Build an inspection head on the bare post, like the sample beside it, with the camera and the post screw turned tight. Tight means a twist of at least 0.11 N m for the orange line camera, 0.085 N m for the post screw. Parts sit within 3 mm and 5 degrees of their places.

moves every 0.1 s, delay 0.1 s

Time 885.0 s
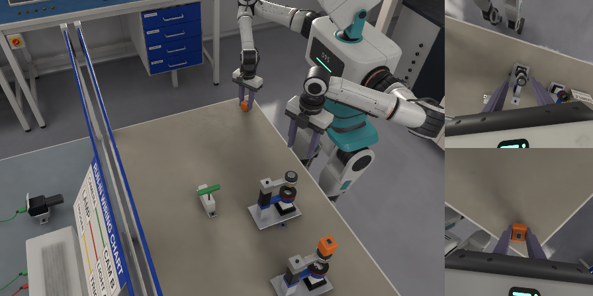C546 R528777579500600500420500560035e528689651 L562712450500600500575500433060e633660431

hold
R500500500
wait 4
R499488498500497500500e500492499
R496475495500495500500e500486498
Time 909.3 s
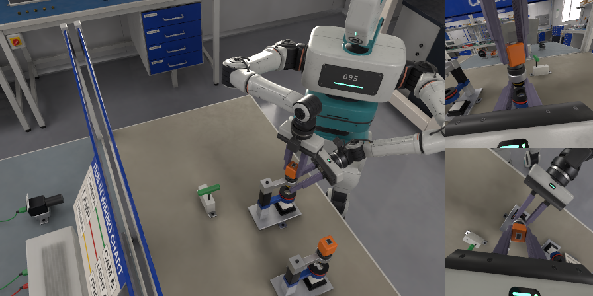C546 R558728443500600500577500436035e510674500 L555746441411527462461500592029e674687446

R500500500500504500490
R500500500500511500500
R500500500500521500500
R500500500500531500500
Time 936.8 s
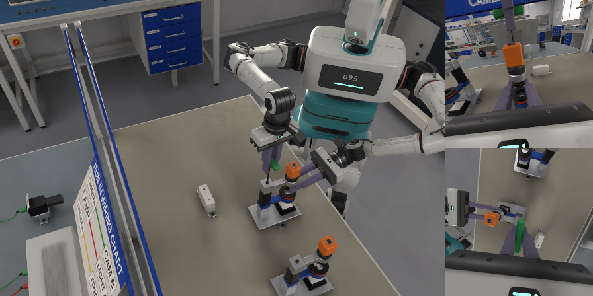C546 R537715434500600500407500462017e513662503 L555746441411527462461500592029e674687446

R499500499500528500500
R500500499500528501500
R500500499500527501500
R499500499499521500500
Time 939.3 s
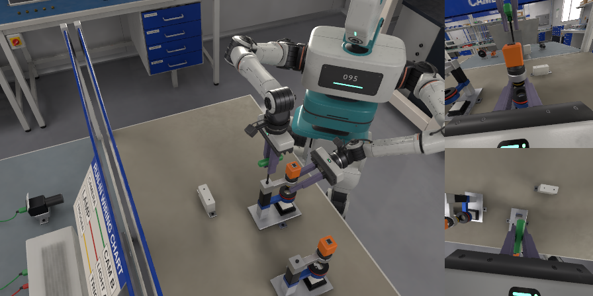C546 R537715434500600500460500592017e514658505 L555746441411527462461500592029e674687446

R500498500500499500500
R500496500500495500500
R500493499500493500500
R500491499500493500500
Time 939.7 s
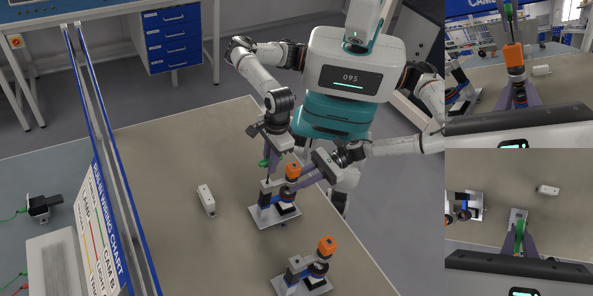C546 R537715434500600501454500589017e514658504 L555746441411527462461500592029e674687446

R500490500499495500500
R501491500
hold
hold
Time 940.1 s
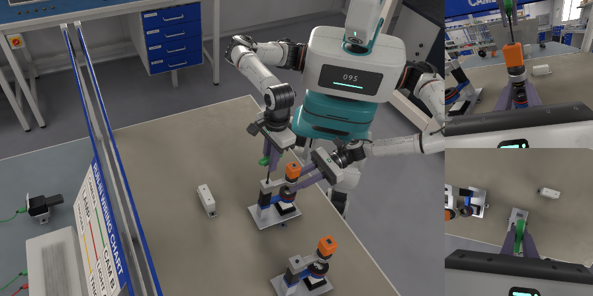C546 R537712433500600499451501587017e515657505 L555746441411527462461500592029e674687446

hold
hold
hold
R500502500
R500502500500499500500
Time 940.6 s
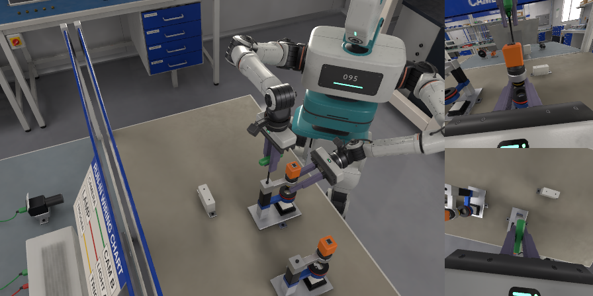C546 R537712433500600500451501587017e515657504 L555746441411527462461500592029e674687446

hold
hold
R493493501501501500500 L500500500500500500523
R483490503
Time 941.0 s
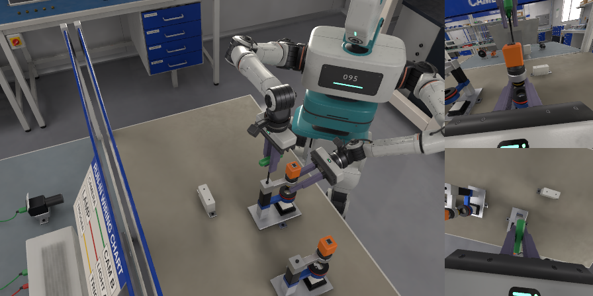C546 R536712434500600500450500587017e515657505 L555746441411527462461500592029e674687446

R470501506500502500500
R459516508500503501500
R455525508500503500500
R456527508500503500500 L501500501
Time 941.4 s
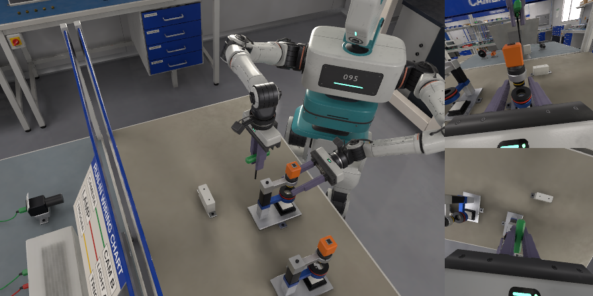C546 R522715436500600500453500588017e507661510 L555746441411527462461500592052e674687446

R457528508500503501500 L509500504
R458530508500503501500 L520500508
R460532507500503500500 L532500512501500498500
R462535507500503500500 L541502514503500495500
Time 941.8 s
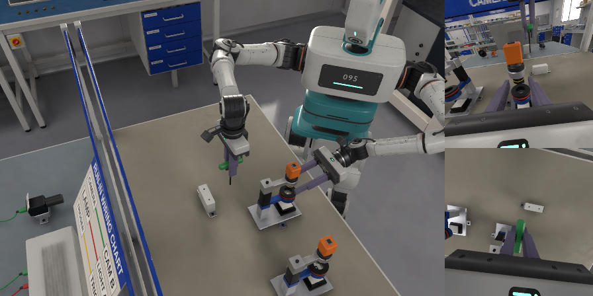C546 R503728440500600501457500590017e499669515 L561746444411527462461500592052e681686446

R469537506499503501500e489514508 L547503510504500491500
R477537504499502501500e493513505 L549504504505500487500e545478512
R487530502 L546504501506500487500e549483516
R495521501500501500500 L542504500505500488500e542484518
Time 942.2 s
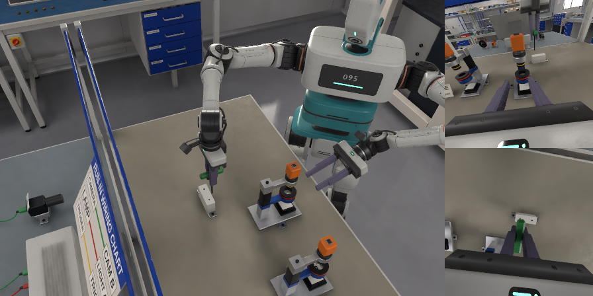C546 R491745442500600500460500592017e496675517 L582748447417543464461500592052e701678451

R499510500 L532503500504500491500e530487516
L520502501503500494500e520492511
L510500500
R500500500
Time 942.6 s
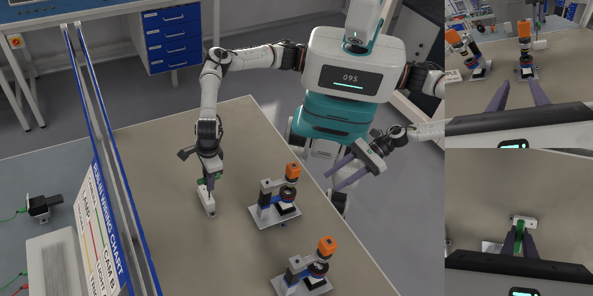C546 R490748442500600500461500592017e495676517 L594748447422553467461500592052e710675456

hold
hold
hold
hold
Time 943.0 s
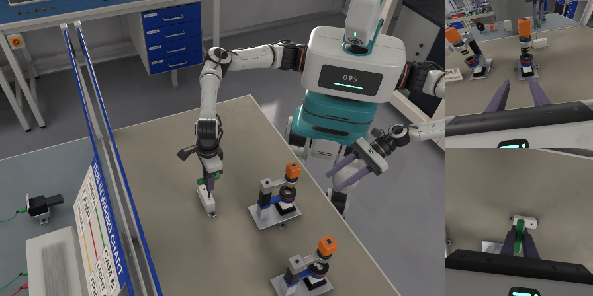C546 R490749442500600500461500592017e495676517 L594748447422554467461500592052e710675456

hold
hold
R500499500
R500498500
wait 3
R500501499
R500503499
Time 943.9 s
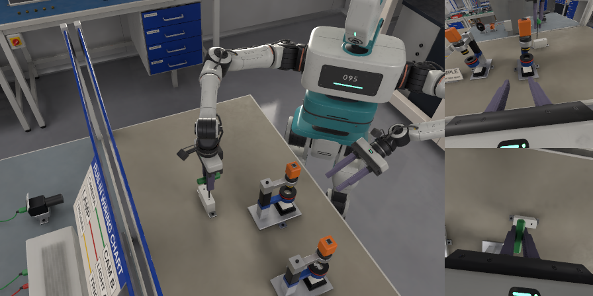C546 R490748442500600500461500592017e496676517 L594748447422554467461500592052e710674456

R500505499
R500506500
R500506501
R500506501
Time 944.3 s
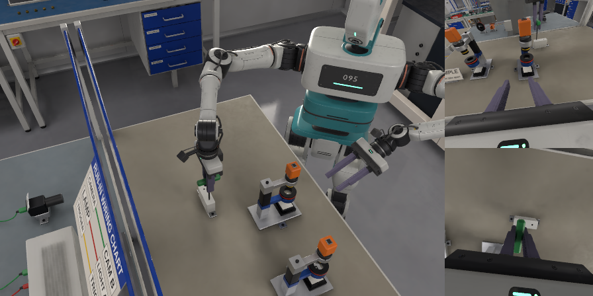C546 R490750442500600500461500592017e495677517 L594748447422554467461500592052e710674456

R500505500
R500505500
hold
hold
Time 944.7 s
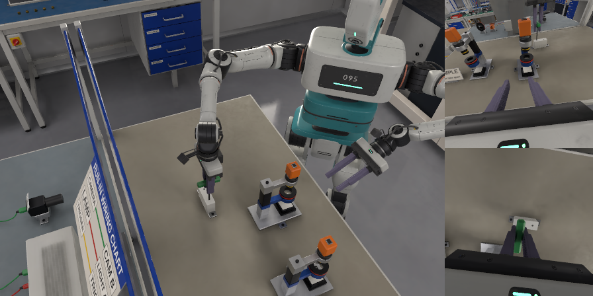C546 R490753442500600500461500592017e495678517 L594748447422554467461500592052e710674456

hold
R500510500
R500520500
R500523500
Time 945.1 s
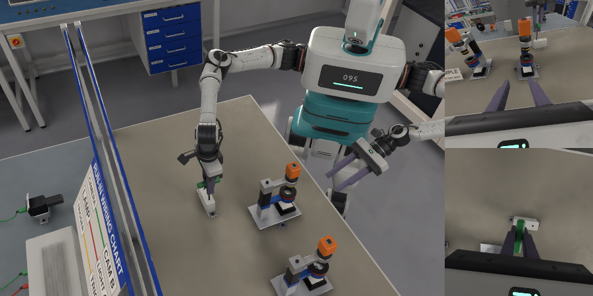C546 R490756442500600500461500592017e495680516 L594748447422554467461500592052e710675456

R500519500
R500512500
R500507500500500500517
hold
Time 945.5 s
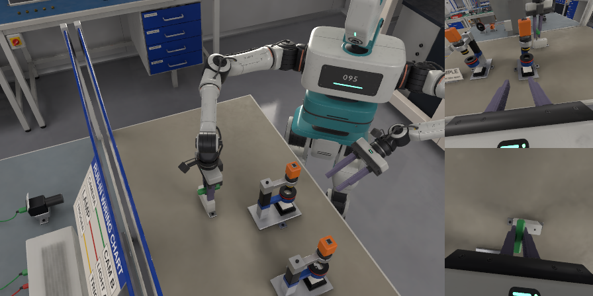C546 R490763442500600500461500592017e495682516 L594748447422554467461500592052e710674456

hold
hold
hold
hold
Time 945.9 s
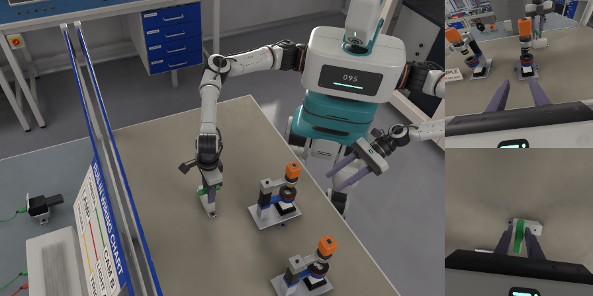C546 R490763442500600500461500592034e495682516 L594748447422554467461500592052e710675456

hold
hold
R500488500
R500475500
